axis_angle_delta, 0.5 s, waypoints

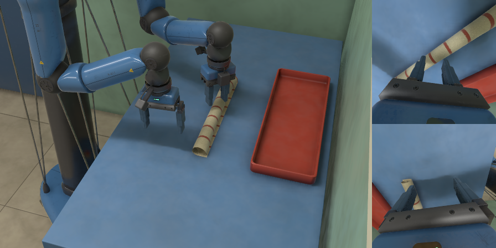R 370 -148 88, 7 2 -100, -98 -18 -7, 94. L 437 66 63, 0 0 -100, 61 79 0, 42. Base. Camera 898 -1038 957, -35 68 -64, 89 46 1

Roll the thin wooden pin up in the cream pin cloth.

right position: 0.1 0.0 0.0
left position: -3.6 -0.6 -0.2; rotation: -0.10 0.98 0.20 0.2
base: 0.0 0.0 0.0
